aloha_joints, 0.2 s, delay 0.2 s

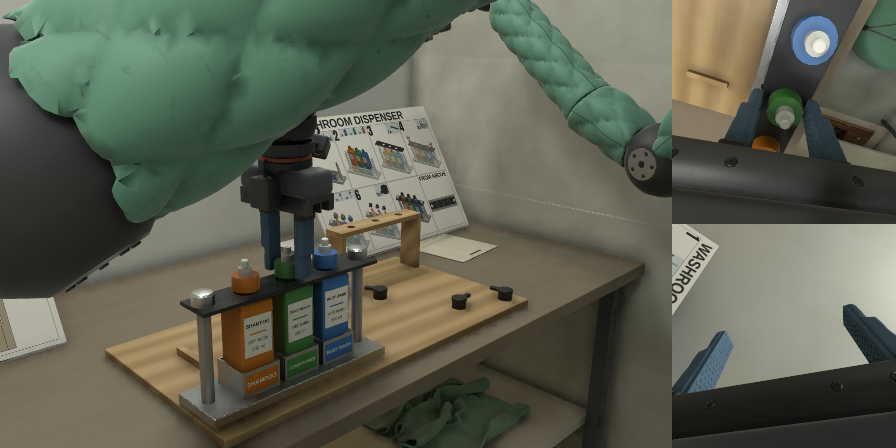R joints 34 11 11 93 66 -80 19, 937 -289 467, 60 76 -25, -18 44 88, 110. L joints 36 51 -59 117 56 -91 152, 614 245 167, 0 0 -100, -100 -10 0, 41. Torso joints 943. Base. Camera 7 753 444, 69 -67 -28, -70 -72 0
[0.632, 0.891, -1.028, 2.040, 0.976, -1.586, 2.652, 0.37, 0.586, 0.184, 0.197, 1.619, 1.149, -1.394, 0.328, 1.00, 0.943, 0.000, 0.000, 0.000]

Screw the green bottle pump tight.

[0.632, 0.891, -1.027, 2.039, 0.977, -1.585, 2.651, 0.01, 0.586, 0.184, 0.197, 1.619, 1.149, -1.394, 0.328, 1.00, 0.943, 0.000, 0.000, 0.000]
